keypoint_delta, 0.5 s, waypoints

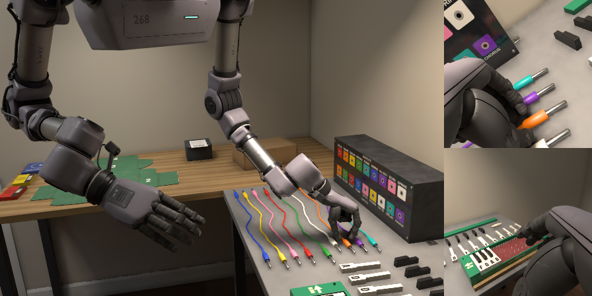R -104 344 675, 58 75 33, 68 -21 -71, 96, tips 15 -12 123, 26 105 124, 5 106 125, -16 106 122, -40 102 103. L 304 570 984, 3 100 -8, -99 2 -13, 18, tips 15 -30 125, 22 -63 126, 5 -63 125, -11 -40 66, -27 -38 59. Base. Camera 596, -2 29 96, 100 6 0

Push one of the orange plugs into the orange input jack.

R499500501502501498502499499t500500500i500500500m500500500r500500500 L500516500496500499505499500t500500500i500500500m500499500r500500500l500500500 B500500500
